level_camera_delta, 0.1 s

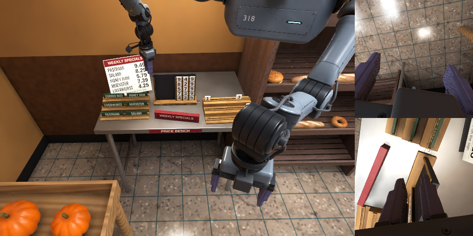R -164 589 1033, 0 100 0, -50 -1 86, 22. L 131 466 254, 0 100 0, -94 0 34, 94. Base. Camera 857, -1 68 74, 100 2 0

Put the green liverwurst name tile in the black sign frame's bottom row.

R471517497500504500500 L500500500 B500500500
